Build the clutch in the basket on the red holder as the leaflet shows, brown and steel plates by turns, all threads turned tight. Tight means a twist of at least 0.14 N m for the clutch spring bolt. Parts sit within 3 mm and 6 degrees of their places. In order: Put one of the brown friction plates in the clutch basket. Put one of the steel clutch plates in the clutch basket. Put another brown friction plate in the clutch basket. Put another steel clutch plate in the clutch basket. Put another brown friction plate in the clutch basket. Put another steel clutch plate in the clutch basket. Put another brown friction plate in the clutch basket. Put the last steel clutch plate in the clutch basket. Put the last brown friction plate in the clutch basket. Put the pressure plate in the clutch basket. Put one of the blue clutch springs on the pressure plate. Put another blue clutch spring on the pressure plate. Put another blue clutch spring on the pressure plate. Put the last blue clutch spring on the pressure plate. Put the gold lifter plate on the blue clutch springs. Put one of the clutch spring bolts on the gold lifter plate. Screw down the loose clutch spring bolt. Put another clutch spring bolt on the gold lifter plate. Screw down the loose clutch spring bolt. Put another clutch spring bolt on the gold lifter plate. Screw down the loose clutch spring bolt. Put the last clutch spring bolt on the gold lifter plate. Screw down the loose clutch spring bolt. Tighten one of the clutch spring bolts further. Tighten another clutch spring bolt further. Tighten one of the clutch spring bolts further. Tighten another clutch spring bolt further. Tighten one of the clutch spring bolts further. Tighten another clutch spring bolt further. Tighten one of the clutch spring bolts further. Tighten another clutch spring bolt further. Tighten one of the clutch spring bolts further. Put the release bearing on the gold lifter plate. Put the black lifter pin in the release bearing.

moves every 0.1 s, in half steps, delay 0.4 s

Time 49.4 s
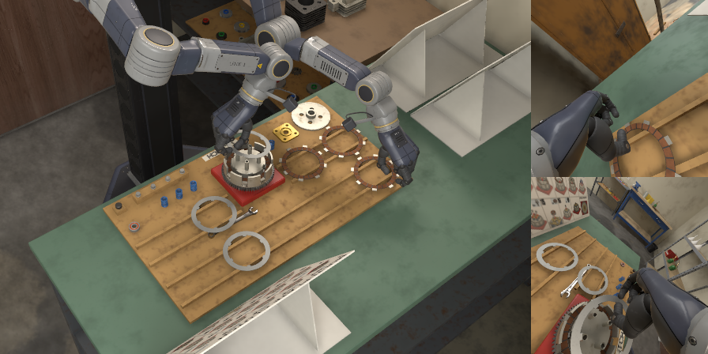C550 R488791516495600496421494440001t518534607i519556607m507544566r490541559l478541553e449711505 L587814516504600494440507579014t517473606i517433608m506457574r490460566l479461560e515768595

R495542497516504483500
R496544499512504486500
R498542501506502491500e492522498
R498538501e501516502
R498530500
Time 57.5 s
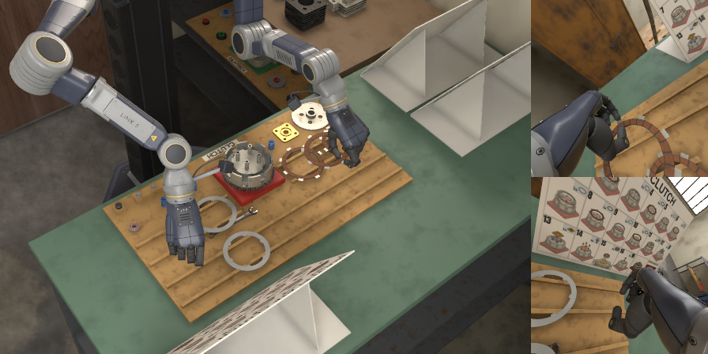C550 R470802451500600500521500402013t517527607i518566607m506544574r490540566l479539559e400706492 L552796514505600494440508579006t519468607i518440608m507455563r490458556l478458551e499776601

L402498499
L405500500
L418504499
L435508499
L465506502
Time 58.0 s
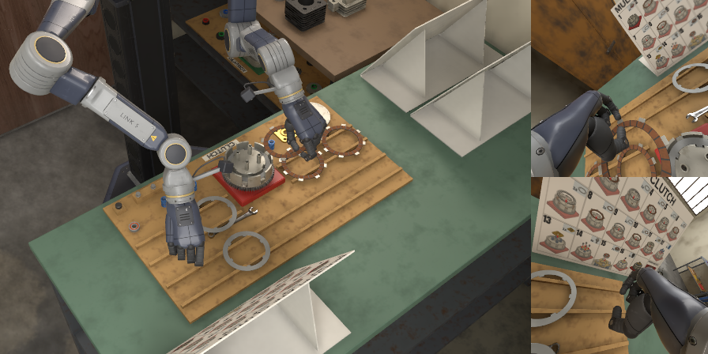C550 R470802451500600500521500402013t517527607i518566607m506544574r490540566l479539559e400706492 L526790513505600494440508579006t518468607i519440608m507455563r489457556l478458551e493777604

hold
L500500502
hold
L501500502500500502500
L503514503498498508500
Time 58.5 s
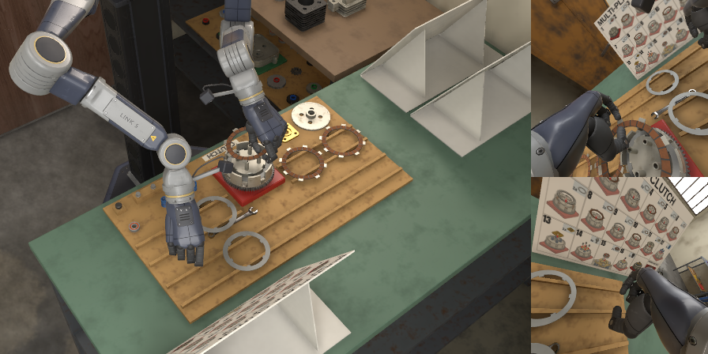C550 R470802451500600500521500402013t517527607i518566607m506544574r490540566l479539559e400706492 L506791512505600494440507579006t518468607i519440608m507455563r489457556l478458551e489778606

L503532505495496513500
L503544505495496511500
L503546505496498507500
L501540502
L500534502500500502500
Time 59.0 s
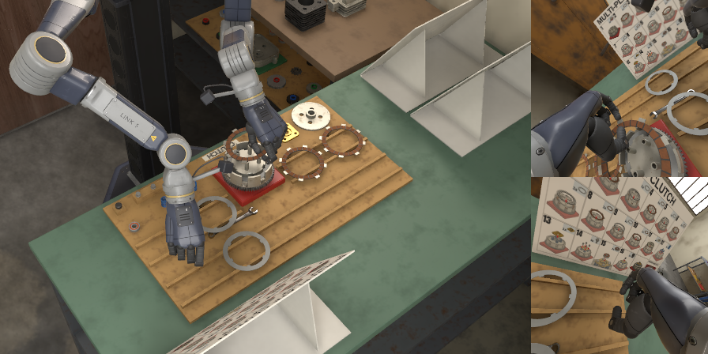C550 R470802451500600500521500402013t517527607i518566607m506544574r490540566l479539559e400706492 L506792512502600494439506579006t518468607i519440608m507455563r489457556l478458551e489778606

L500530502
L501524504
L501514504
hold
hold
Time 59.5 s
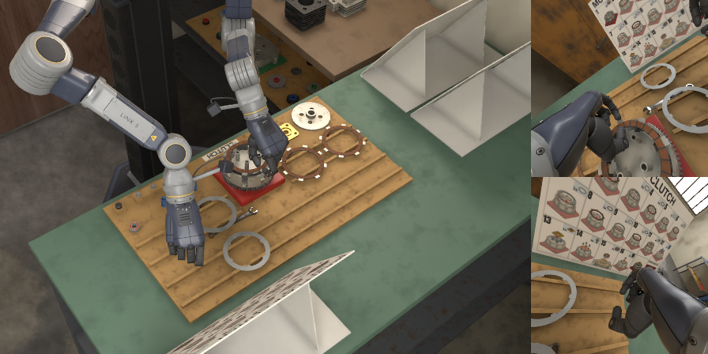C550 R470802451500600500521500402013t517527607i518566607m506544574r490540566l479539559e400706492 L506804512496600491437504578006t518468607i519440608m507455563r489457556l478458551e489780612

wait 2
Lt500496497i500505498
Lt500498499i500502499
Lt500501500i500499500
Lt500503500i500498500
Lt500504501i500496500
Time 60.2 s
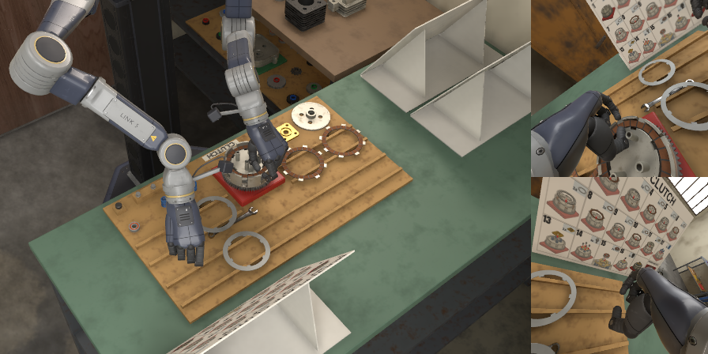C550 R470802451500600500521500402013t517527607i518566607m506544574r490540566l479539559e400706492 L506808512496600491437504578006t518468607i519440608m507455563r489457556l478458551e490780613

Lt500504500i499494500m500501504r500501504l500501503
Lm500502507r500501503
Lt500501499m500502507r500502506l501502506
Lm500500506r500501504l501501503
Lm500499505l500500503
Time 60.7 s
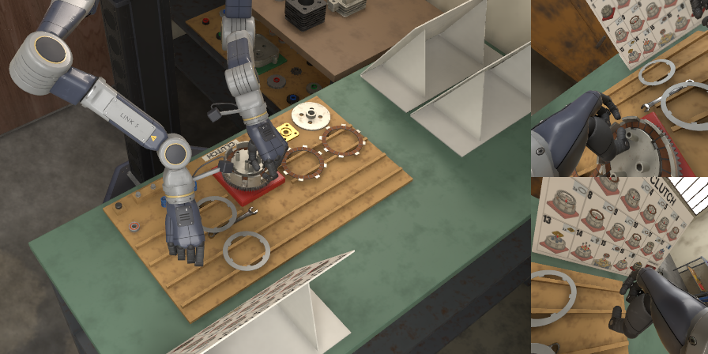C550 R470802451500600500521500402013t517527607i518566607m506544574r490540566l479539559e400706492 L506808512496600491437504578009t518471607i519438608m507455563r489457556l478458551e489780613

Lr500500502l500500502
Lr500500502
Lr500500502
R501500504500504502500 L500494502i499499500r500500502l501500501
R513504507498524501500 L500472502
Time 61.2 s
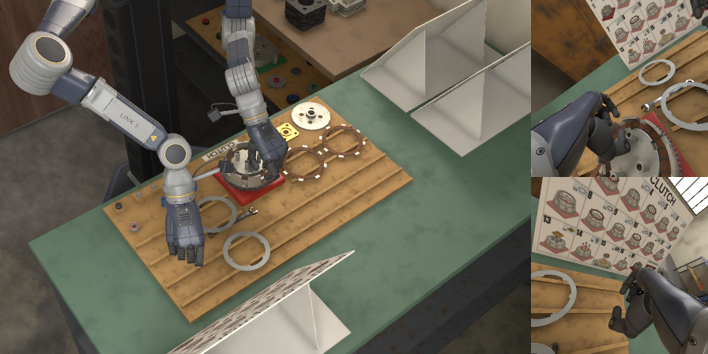C550 R470802451500600500521500402013t517527607i518566607m506544574r490540566l479539559e400706492 L506807512496600491437504578013t518473607i518434608m507457572r490459562l478460557e490780613

R528510513498546500500e560524498 L503444503
R535514517498558501500 L516422510r500500501l500501501
R537516517497566503500 L535416519500500498500
R539516518496568501500 L564446532
R537516517496566501500e599542526 L590484544501502496500
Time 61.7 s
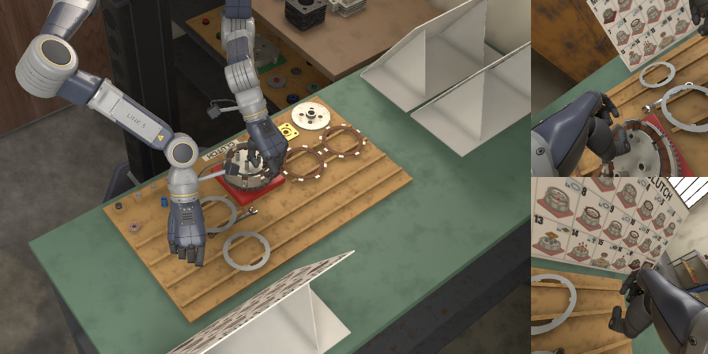C550 R471803451500600500513500401013t517527607i518566607m506544574r490540566l479539559e403708492 L506805512496600491437504578014t518473607i517433608m507456574r490459565l479460559e489780612

R537518519497566503500e606542538 L603506551501502494500
R537520519497566503500 L603514551503502495500
R531526516498554501500 L603520551
R520530511498538501500 L601524551501500496500
R507518506498520500500 L599524549501500494500
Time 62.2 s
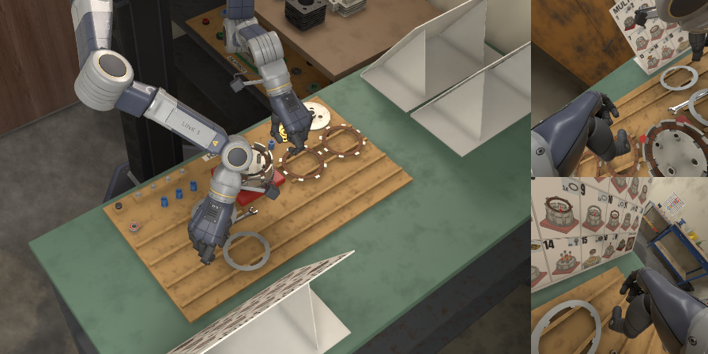C550 R482808456498600498448497414013t517527607i518566607m506544574r490540566l479539559e427719496 L523790520498600492438505578014t518473607i517433608m507456574r490460566l478461560e491779610

R500504502498506500500 L596524548501502494500
L582522542
R498498501 L566518534501500496500
L537508519
hold
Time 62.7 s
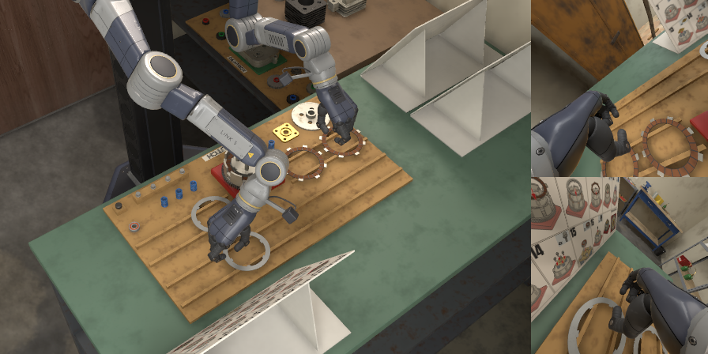C550 R488814459496600497420495440013t517527607i518566607m506544574r490540566l479539559e448730509 L551796533502600494439506579014t518473607i517433608m507456574r490460566l478461560e495780615

L500498502
hold
hold
hold
R496496501 L496498499
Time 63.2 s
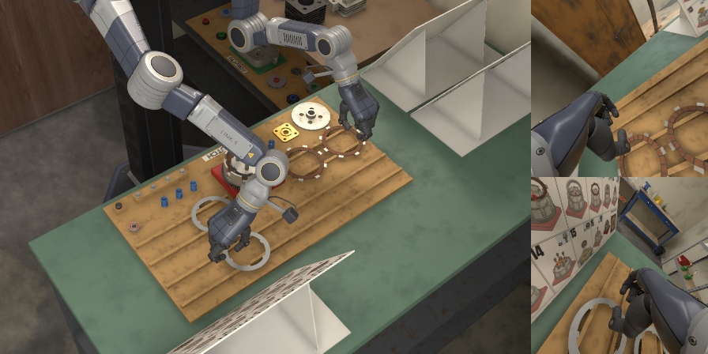C550 R488815459496600497421495439013t517527607i518566607m506544574r490540566l479539559e448730509 L563800539504600494440507579014t518473607i517433608m507456574r490460566l478461560e497780615

hold
hold
hold
hold
R497516503
R497534505
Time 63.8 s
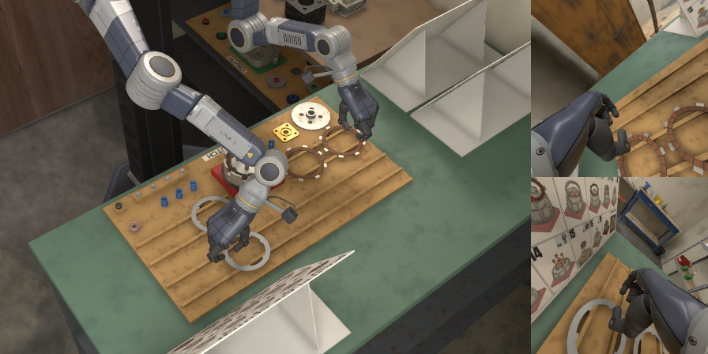C550 R487814458496600497421495439013t517527607i518566607m506544574r490540566l479539559e448730509 L563800539504600495440507579014t518473607i517433608m507456574r490460566l478461560e497780615

R499538506
R500528502
R498514501
hold
hold
Rt500504500i500496501
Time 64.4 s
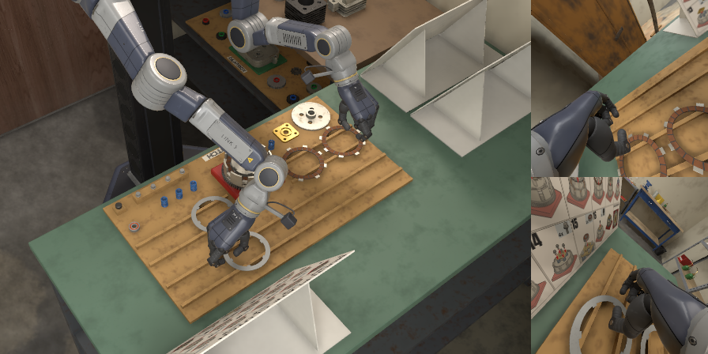C550 R487819459496600497421495439013t517527607i518566607m506544574r490540566l479539559e451735513 L563799539504600495440507579014t518473607i517433608m507456574r490460566l478461560e497780615

Rt500505500
Ri500495500
Rt500503500i500495500
Ri501495500
Rt500502500i501495500
Rt500502500
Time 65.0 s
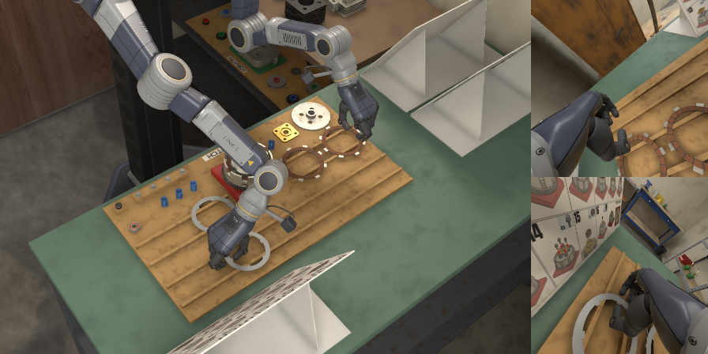C550 R487822459496600497421495439009t517530607i518564608m507544574r490540566l479539559e452736515 L563799539504600495440507579014t518473607i517433608m507456574r490460566l478461560e497780615

Rt500500499i500498499
Rt500502498i500497498m500500498r500500498l500500498
Rt501503497i501496497m500500497r500500497
Rt501504498i501495498m500500497l501500497
Rm500500497r500500497
Rt500502500i500496499m500500497r500500497l500500498
Rm500500497l500500498
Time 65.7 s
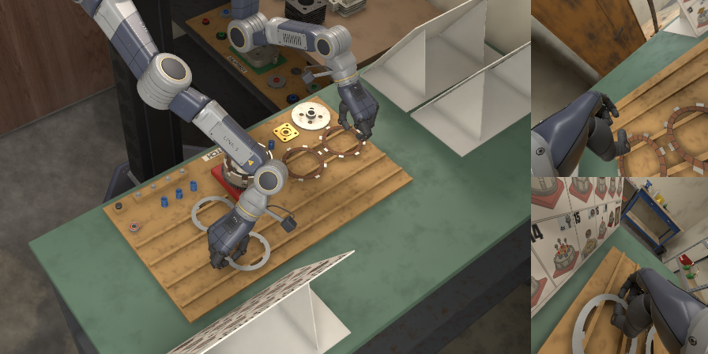C550 R487822459496600497421495439003t517533606i518557608m507544574r490540565l479539559e452736515 L563800539504600495440507579014t518473607i517433608m507456574r490460566l478461560e497780615

Rm500500497r499501498l500501498
hold
R497494503
R497484505m500500499r500501499l500501499
R496468509
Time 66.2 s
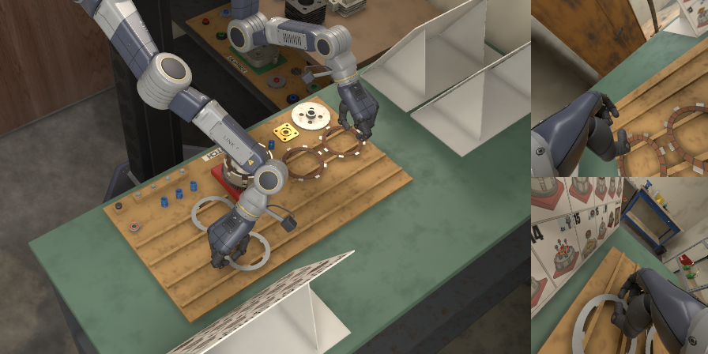C550 R488822459496600497421495439001t518534606i518557608m507544569r491540561l479539555e452736515 L563799539504600494440507579014t518473607i517433608m507456574r490460566l478461560e497780615

R496454516
R497436528e472450460
R498424543e470442462
R497420549e471446468
R500420553e481452477
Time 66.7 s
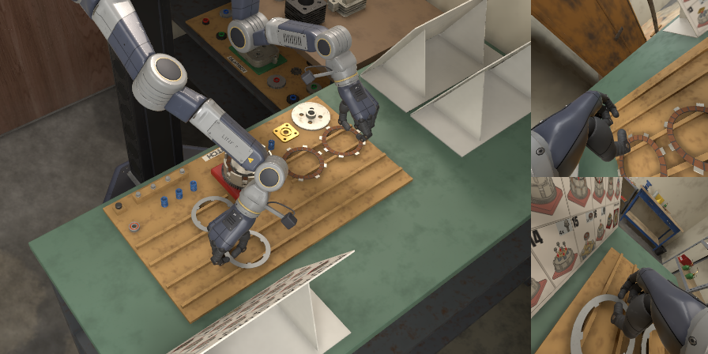C550 R488820459496600497421495439001t518534606i519556608m507544566r490541559l478541553e449733511 L563800539504600495440507579014t518473607i517433608m507456574r490460566l478461560e497780615

R500428560e487460485
R500438568e488468491
R499460580e499480498 Le495496495
R499480588
R500492593
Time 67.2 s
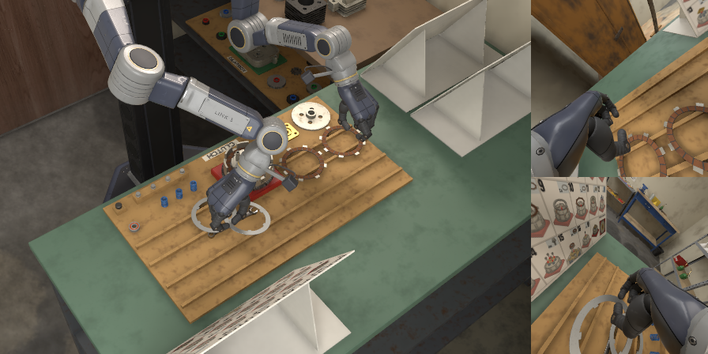C550 R487801469496600496421495439001t518534607i519555607m507544566r490542559l478541553e441719501 L563800539504600495440507579014t518473607i517433608m507456574r490460566l478461560e497780615

R502496593 L500498502
R502500595e531498516
R500500593e542474520
R500504578e539472520 Le500504498
R500506560e531494518
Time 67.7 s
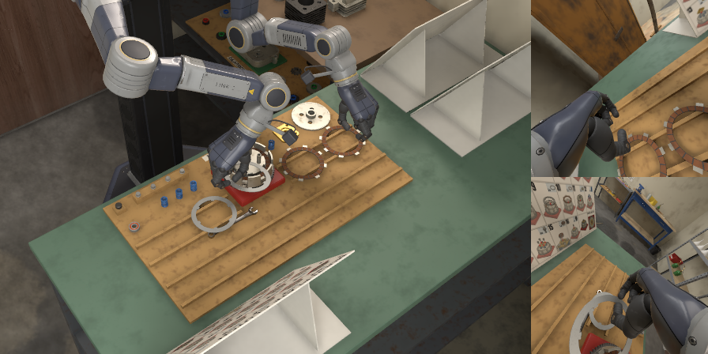C550 R487790489496600496421495439001t518534607i519555607m507544566r490542559l478541553e440714500 L563800539504600495440507579014t518473607i517433608m507456574r490460566l478461560e496780614

R498504533502502500500e516506510
R498500510e505504503
R498500501
Rt500504497i500499500
R498502500502500499500
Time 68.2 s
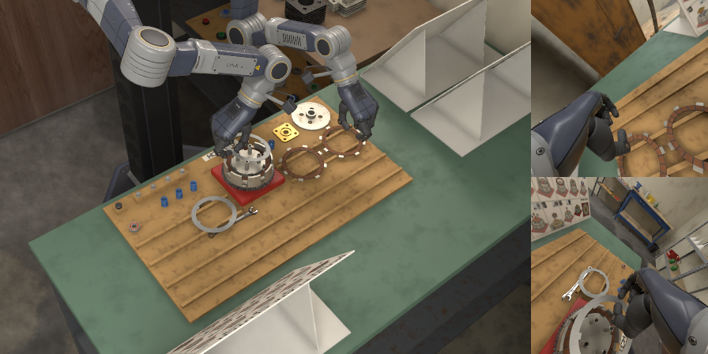C550 R488791513496600496421494439001t518533607i519555607m507544566r490542559l478541553e448711504 L563800539504600494440507579014t518473607i517433608m507456574r490460566l478461560e496780614

R496518499509500490500
R497534497517500479500
R497542497519502480500
R497544497514502485500e468520486
R498542500509500490500e485516494
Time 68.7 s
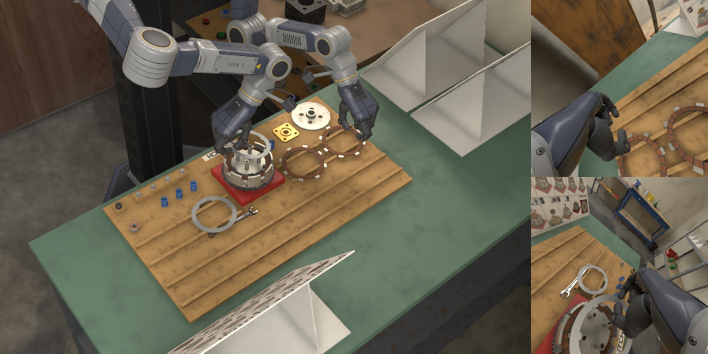C550 R487791515496600498420495440001t518534607i519556607m507544566r490542559l478541553e448712504 L563800539504600495440507579014t518473607i517433608m507456574r490460566l478461560e496780614

R498536501503500497500
R498532501
R500526502
R498514501
hold
